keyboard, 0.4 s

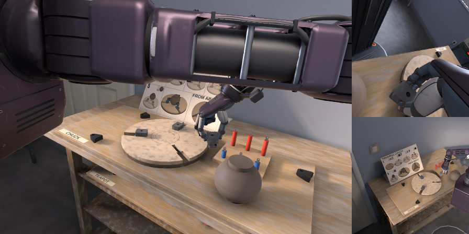R 111 270 507, 12 99 0, -99 12 6, 24, tips 12 19 104, 19 56 105, 4 56 105, -8 36 47, -18 35 43. Base. Camera 1239, 2 40 92, 100 -5 0

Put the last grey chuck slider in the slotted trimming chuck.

> a55 f35 w25 q23 l2 x15
